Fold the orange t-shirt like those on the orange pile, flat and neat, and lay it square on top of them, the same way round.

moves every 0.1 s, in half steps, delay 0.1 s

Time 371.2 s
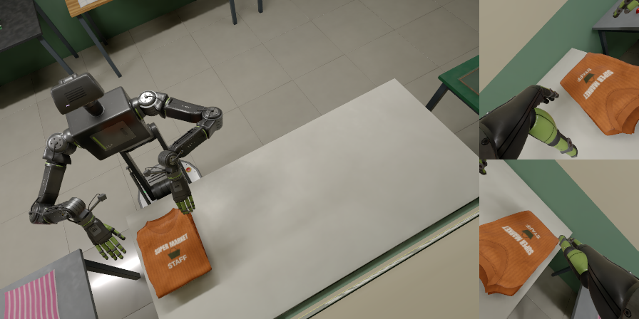C562 R326804321500600501563501422030t556603574i527644597m504653603r483643600l460623585e245793346 L400804358499600501474499597096t515512623i521394624m504393625r487393622l472396602e435775444

Rt521450532i497481518m500482515r502491508l502497505
Rt496423545i496472521m500469518r504475518l506490512
Rt452410538i496473516m500464515r504474517l509488512
Rt442431519i497481510m500475508r503476512l508488510
Rt461461503m500485503r501486506
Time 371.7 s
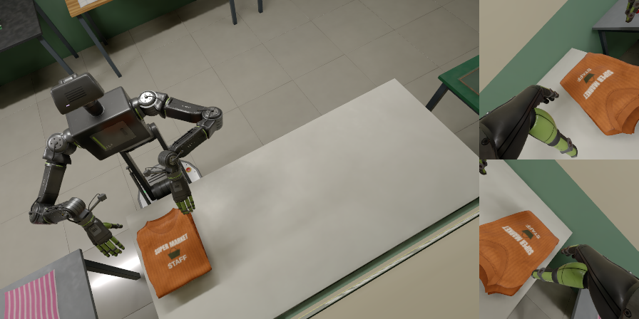C562 R326804321500600501563501422092t535504626i521609623m504612624r487616619l469611598e245793346 L400804358499600501474499597096t515512623i521394624m504393625r487393622l472396602e435775444

Rt486483497m500494501r501491503l503496503
Rt492494498r500496501l502497502
Rl502497502
hold
hold
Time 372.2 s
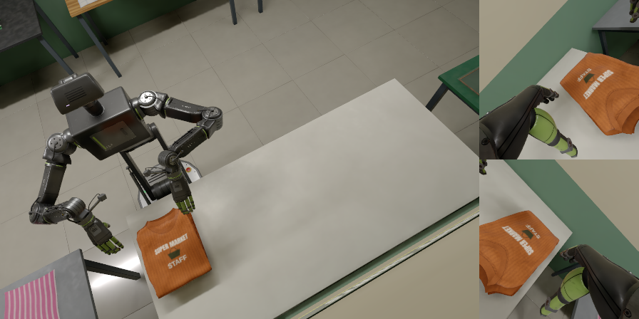C562 R326804321500600501563501422096t516488623i521606624m504606625r487607622l472604602e245793346 L400804358499600501474499597096t515512623i521394624m504393625r487393622l472396602e435775444

hold
hold
hold
hold
hold
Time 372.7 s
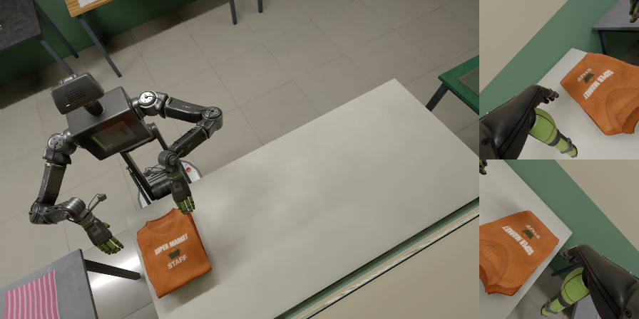C562 R326804321500600501563501422096t515488623i521606624m504606625r487607622l472604602e245793346 L400804358499600501474499597096t515512623i521394624m504393625r487393622l472396602e435775444

hold
hold
hold
hold
hold
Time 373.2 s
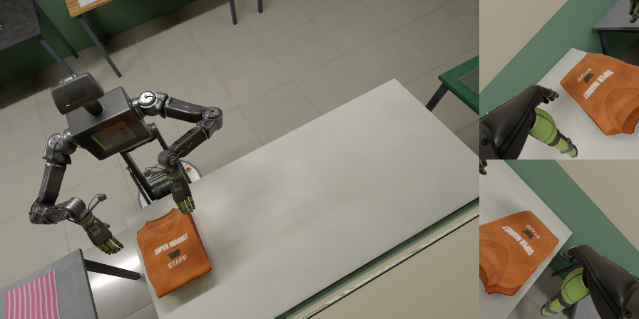C562 R326804321500600501563501422096t515488623i521606624m504606625r487607622l472604602e245793346 L400804358499600501474499597096t515512623i521394624m504393625r487393622l472396602e435775444

done
